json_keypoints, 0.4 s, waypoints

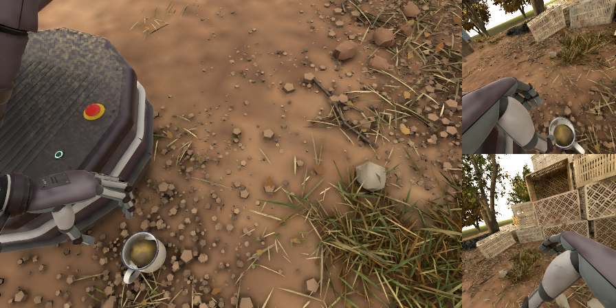R 548 -269 372, 25 79 -56, 96 -12 27, 114, tips 15 -24 137, 21 109 141, 4 109 141, -13 110 136, -28 111 118. L 385 -143 224, 23 -14 -96, -45 -89 2, 66, tips 15 -2 139, 21 -82 141, 4 -83 141, -12 -83 136, -27 -85 121. Camera 680 -166 717, -24 44 -87, 92 38 -6
{"right": {"points": [517.2, -363.6, 439.0, 483.4, -261.0, 354.0, 611.7, -276.6, 390.1], "thumb": [15.1, -24.4, 137.4], "index": [21.1, 109.2, 140.6], "middle": [3.9, 109.5, 140.5], "ring": [-12.6, 110.0, 135.9], "little": [-28.1, 111.1, 118.2]}, "left": {"points": [357.5, -126.2, 339.5, 365.5, -181.1, 224.7, 403.9, -104.1, 222.8], "thumb": [14.7, -1.5, 139.4], "index": [20.9, -82.4, 140.9], "middle": [3.8, -82.8, 140.7], "ring": [-12.2, -83.2, 135.6], "little": [-27.5, -85.4, 120.9]}}

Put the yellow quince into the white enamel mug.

{"done": true}
